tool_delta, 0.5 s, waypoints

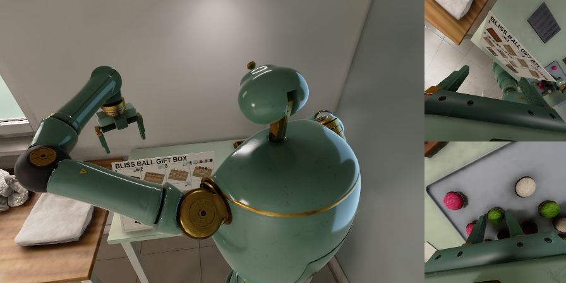R 200 858 813, 1 100 2, 99 0 -12, 42. L -303 458 610, 0 100 0, 81 0 58, 110. Base. Camera 891, -2 61 79, 100 3 0

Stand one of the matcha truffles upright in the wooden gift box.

R500500496500500500486 L500500500 B500500500
